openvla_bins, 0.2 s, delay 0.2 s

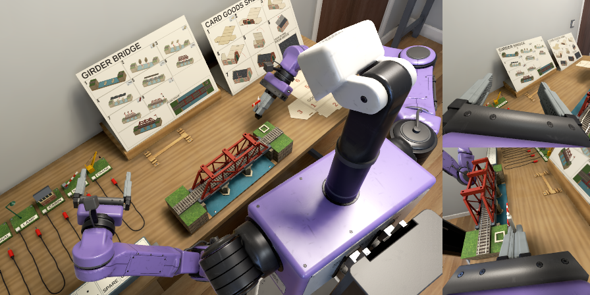R 127 -126 1127, -57 79 24, -62 -60 50, 4. L -285 74 824, -11 -74 66, 96 10 27, 94. Base. Camera 964, -9 -58 -81

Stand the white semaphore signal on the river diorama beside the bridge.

131 136 130 128 128 128 0 128 128 128 128 128 128 255 128 128 128
